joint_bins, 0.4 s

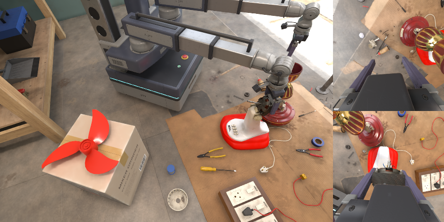R joints 7 138 138 5 -83 -36, 753 -237 342, 13 7 -99, 47 -88 0, 74. L joints 0 155 187 0 -90 0, 793 170 339, 0 0 -100, 0 -100 0, 80. Torso joints 88. Camera 609 -874 1060, -33 48 -81, 89 44 -10

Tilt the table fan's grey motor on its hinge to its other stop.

128 128 128 128 128 128 255 128 128 128 128 128 128 255 128
